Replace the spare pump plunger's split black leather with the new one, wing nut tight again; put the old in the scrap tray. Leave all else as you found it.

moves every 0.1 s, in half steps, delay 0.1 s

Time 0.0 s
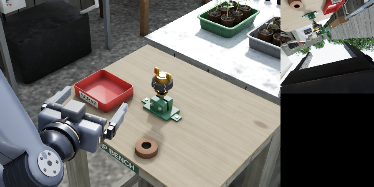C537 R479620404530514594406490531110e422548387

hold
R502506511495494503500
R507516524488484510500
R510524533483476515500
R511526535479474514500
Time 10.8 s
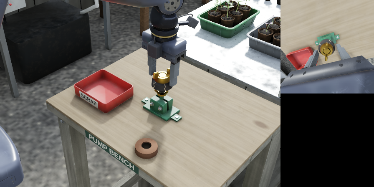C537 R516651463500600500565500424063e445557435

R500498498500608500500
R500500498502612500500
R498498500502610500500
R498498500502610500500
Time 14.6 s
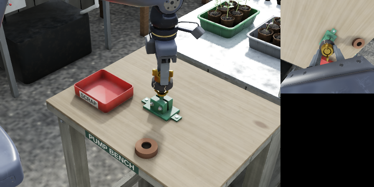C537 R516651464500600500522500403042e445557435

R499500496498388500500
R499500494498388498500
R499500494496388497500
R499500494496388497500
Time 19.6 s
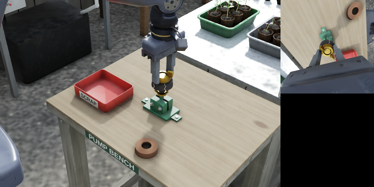C537 R516651464501600500427500432043e444556435

R496498497498392500500
R496498497498388500500
R496498497498388500500
R497498495498390500500
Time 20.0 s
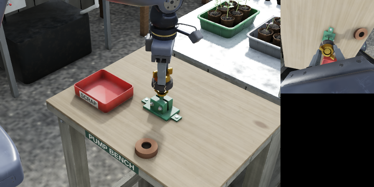C537 R516650464501600500493500400043e444556435

R497498495498388500500
R497498495496386499500
R497498495496388499500
R497498495496386499500
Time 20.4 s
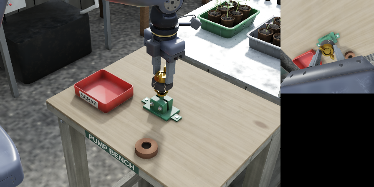C537 R516650464500600501568501427043e444556435

R497498493496388497500
R497498493496388497500
R499498494496388497500
R499498494496388497500
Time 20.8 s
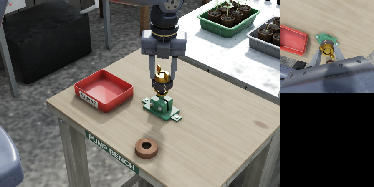C537 R515650464499600501600501502043e445557435

R499498494498390498500
R499498494499388496500
R499498494499388496500
R501498494498388498500
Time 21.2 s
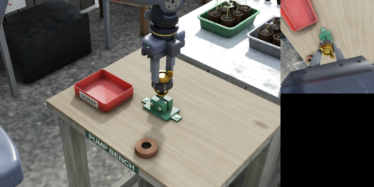C537 R515650464499600500566500575043e445557435

R501498496500388498500
R501498496500398498520
R501498496500436498500
R500498498500476498500
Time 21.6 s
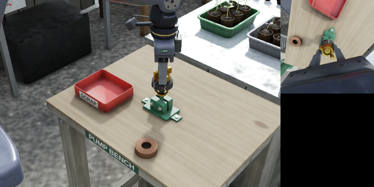C537 R515650464500600500492500600048e444556435

hold
hold
R498500498
hold
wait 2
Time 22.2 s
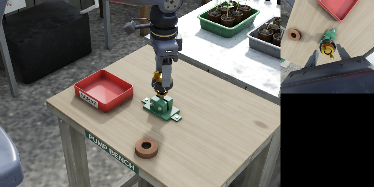C537 R516650463500600500481500598063e444556435

R498498500500546500500
R498498500500592500500
R498498500502606500500
R498500500502610500500
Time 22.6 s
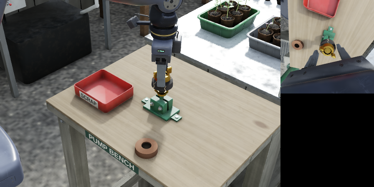C537 R515650463501600500525500597063e444556435

R500500498502610502500
R500498498502608502500
R498498498502610500500
R498498500500610500500
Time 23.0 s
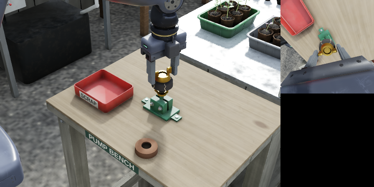C537 R516650463500600500588500547063e444556435

R498498500500608500500
R498500500502608500500
R498500498502610500500
R500498498502610502500
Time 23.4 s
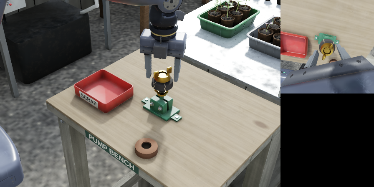C537 R515650463501600500597499477063e444556435

R500498500502608502500
R498500500502608500500
R498498500500610500500
R498498498500610500500
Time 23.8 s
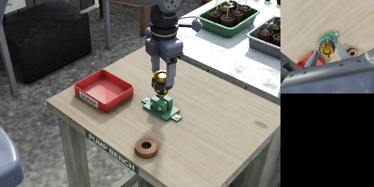C537 R515650463500600500539500408063e444556435

R498500498502608500500
R498498500502608500500
R498498500502610500500
R500500500502610500500
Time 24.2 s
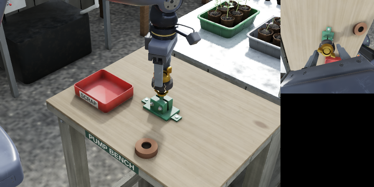C537 R515650463500600500469500405063e444556435

R500500498502610500500
R498498498502612500500
R498498500502608500500
R498498500502608502500
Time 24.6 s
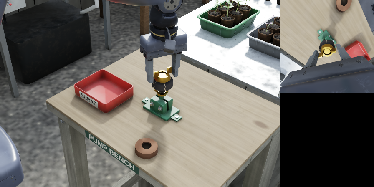C537 R515650463500600500408500460063e444556435

R498498500500610502500
R498498498500610500500
R500500498502610500500
R500500498502602500460
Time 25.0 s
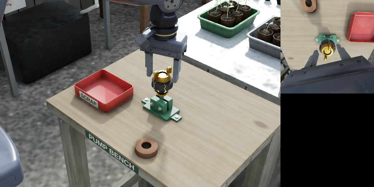C537 R515650463500600500409500541063e444556435

R498500500500566500460
R498498500500526500460
R498498500500506500460
R500498498500500500460
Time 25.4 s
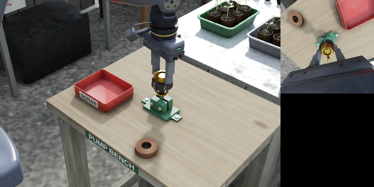C537 R515650464500600500440500580043e444556435

R500498498500498500490
R500498498500500498490
R500498498500500498490
hold
hold
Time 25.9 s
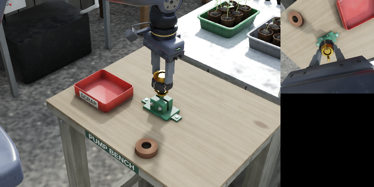C537 R515650464500600500440500580043e444556435

R500498498498452500500
R500498498498406500500
R500498498498394498500
R500498498498392498500
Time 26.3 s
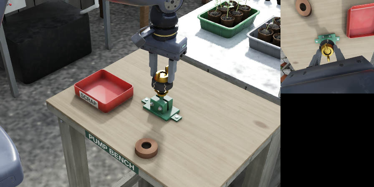C537 R515650464500600500411500546043e444556435

R500498498498390498500
R498498498498390498500
R498498498498392498500
R498498498498390498500
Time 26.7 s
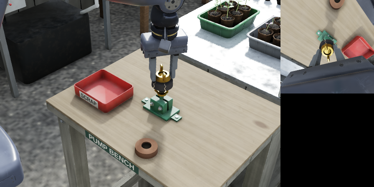C537 R516650464499600500406499466043e445557435

R498498498500390498500
R498498498500390498500
R496498497500390498500
R496498497500388498500
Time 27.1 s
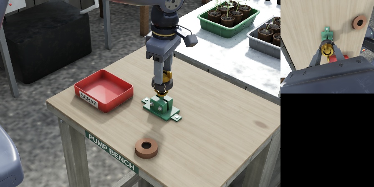C537 R516650464500600500462500407043e445557435

R496498497500390498500
R496498497500392500500
R497498495498392500500
R497498495498388500500
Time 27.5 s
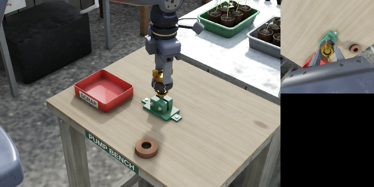C537 R516650464500600500543500410043e444556435

R497498495498388500500
R497498495498390500500
R497498493496392497500
R497498493496392497500
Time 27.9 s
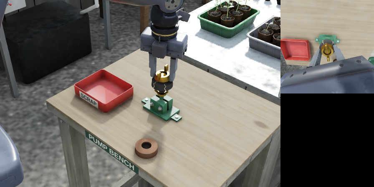C537 R516650464500600501596501472043e444556435

R499498496496390497500
R498498498498392500500
R498498498498390500500
R498498498498390498500
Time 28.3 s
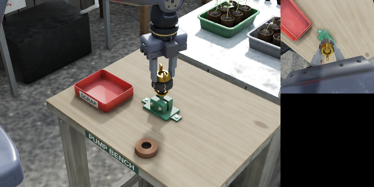C537 R516650464500600500586500551042e444556435

R498498498500390498500
R496498497500390500500
R496498497498390500500
R496498497498398498521
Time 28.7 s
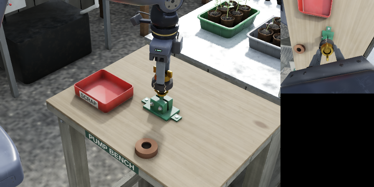C537 R516650464500600500520500598042e444556435

R496498497500436500500
R496498497500478500500
hold
hold
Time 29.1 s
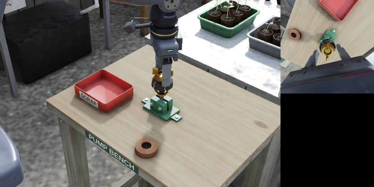C537 R515650463500600500481500598062e444556435

hold
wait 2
R500498498500544500500
R500498498500590500500
R498500500502606500500
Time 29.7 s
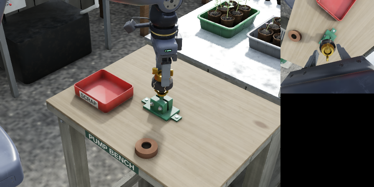C537 R516650463500600500493500600063e444556435

R498500500502604500500
R498498498502604502500
R498498498502606502500
R498498500500604500500
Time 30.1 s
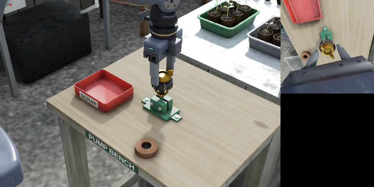C537 R515650463500600500567500575063e444556435

R498498500500604500500
R500498500502604500500
R500500498502606500500
R498500498502606500500
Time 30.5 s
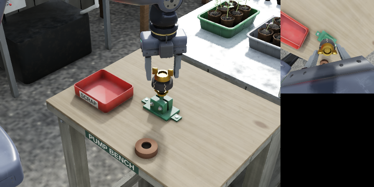C537 R515650463500600500600500505063e444556435

R498500500502606500500
R498498500502604502500
R498498500502606502500
R498498498500604500500
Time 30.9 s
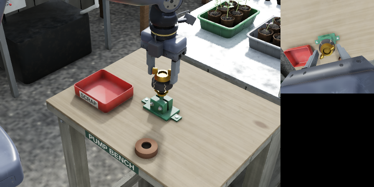C537 R515650464500600500573500431063e444556435

R500498498500604500500
R500498500502604500500
R498500500502596500460
R498500498500562500460
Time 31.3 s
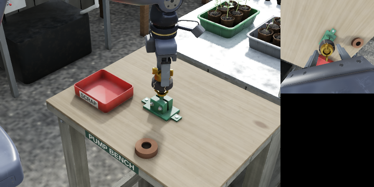C537 R516650463500600500502500400063e444556435

R498498498500526500460
R498498500500506500460
R498498498500500500460
R498498498500498500490
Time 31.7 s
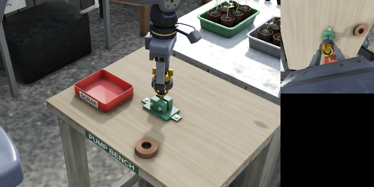C537 R516650464501600500473500404044e444556435

R498498498500498500490
R498498498500500500490
hold
hold
R499498496500454500500
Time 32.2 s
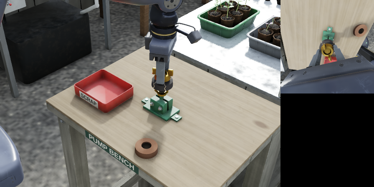C537 R516650464500600500473500404043e444556435

R499498496500410500500
R499498496498396500500
R499498496498394500500
R497498495498392500500
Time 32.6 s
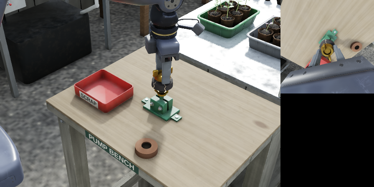C537 R516650464500600500534500406043e444556435

R499498496498392498500
R499498496498392498500
R499498496496394497500
R499498496496392497500
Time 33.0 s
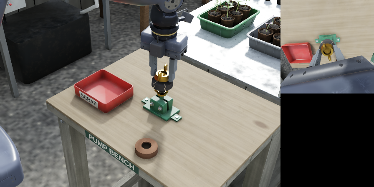C537 R515650464499600501592501460043e444556435

R499498496496394497500
R499498496498392498500
R499498496498394498500
R499498496499392496500
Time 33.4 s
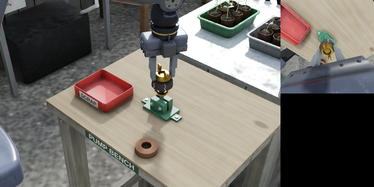C537 R515650464499600500593501538043e444557435

R499500496499394496500
R499500496500392498500
R499498496500392498500
R499500496500392498500
